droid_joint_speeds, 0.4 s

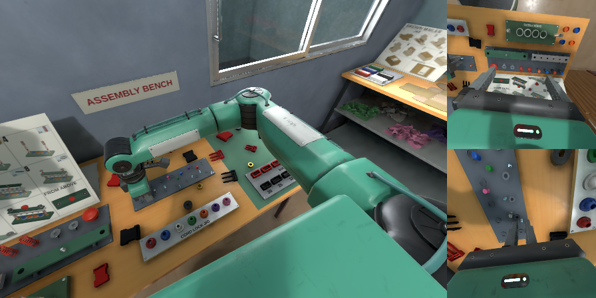R joints 83 8 -96 98 82 -84 -2, 483 84 38, 0 0 -100, -100 -6 0, 15. L joints 101 82 -74 127 -71 111 -132, 386 401 286, -1 0 -100, 0 100 0, 110. Torso joints 560. Base. Camera 126 -31 570, 61 -29 -74, -42 -91 0

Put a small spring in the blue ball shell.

[-0.02, 0.00, -0.01, -0.01, -0.01, 0.01, -0.01, 0.86, 0.00, 0.00, 0.00, 0.00, 0.00, 0.00, 0.00, 0.00, 0.000, 0.000, 0.000, 0.000]
